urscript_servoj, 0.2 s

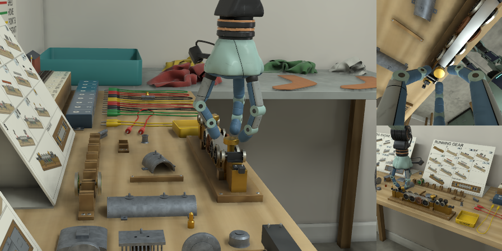R joints -27 16 117 -6 40 -168, 362 193 95, 0 0 -100, -94 -34 0, 37, tips 0 -27 147, 23 14 147, -23 13 147. Torso joints 272. Base. Camera 340 1053 304, 10 -97 -23, -99 -11 3
servoj([-0.4794, 0.2786, 2.0359, -0.1004, 0.7053, -2.9320])
rq_move(188)
set_thumb([0.000, -0.027, 0.147])
set_index([0.023, 0.014, 0.147])
set_middle([-0.023, 0.013, 0.147])
set_torso([0.272])
set_base([0.000, 0.000, 0.0000])

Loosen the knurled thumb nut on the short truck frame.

servoj([-0.4807, 0.2614, 2.0276, -0.0973, 0.7310, -2.9345])
rq_move(189)
set_index([0.024, 0.014, 0.147])
